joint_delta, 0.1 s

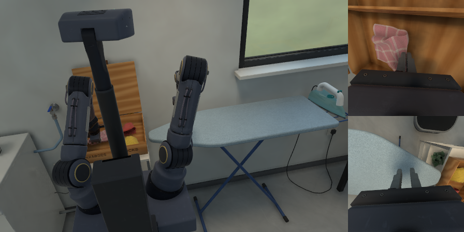R joints -15 11 -27 105 -17 63 -14, 400 -318 1042, 0 0 -100, -18 98 0, 20. L joints -33 53 -42 105 56 11 42, 551 180 871, 42 0 -91, -91 2 -42, 2. Torso joints 540. Base. Camera -693 -93 1745, 84 -13 -53, -19 -98 -7

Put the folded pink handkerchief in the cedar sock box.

L501499500501499500499516 B500500500
